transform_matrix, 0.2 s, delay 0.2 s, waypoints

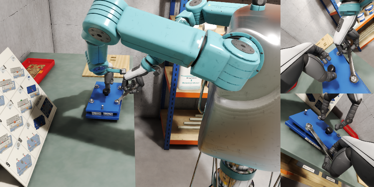R 489 -58 46, 0 0 -100, 93 36 0, 0, tips 17 42 106, 19 52 108, 7 45 63. L 543 36 110, 4 -20 -98, -50 84 -19, 40, tips 15 -19 125, 24 -74 126, 6 -74 126. Base. Camera -35 855 635, 41 -77 -49, -87 -49 5
right matrix: -0.363 0.932 0.004 0.489 0.932 0.363 -0.004 -0.058 -0.006 0.002 -1.000 0.046; gripper: 0.000; thumb: 0.017 0.042 0.106; index: 0.019 0.052 0.108; middle: 0.007 0.045 0.063
left matrix: -0.863 -0.503 0.040 0.543 -0.500 0.842 -0.200 0.036 0.067 -0.193 -0.979 0.110; gripper: 0.040; thumb: 0.015 -0.019 0.125; index: 0.024 -0.074 0.126; middle: 0.006 -0.074 0.126
base: 0.000 0.000 0.000

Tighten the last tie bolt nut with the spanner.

right matrix: -0.363 0.932 0.004 0.490 0.932 0.363 -0.004 -0.058 -0.005 0.002 -1.000 0.045; thumb: 0.018 0.048 0.103; index: 0.020 0.045 0.103
left matrix: -0.998 -0.060 0.011 0.566 -0.061 0.963 -0.262 0.025 0.005 -0.263 -0.965 0.100; middle: 0.006 -0.074 0.125
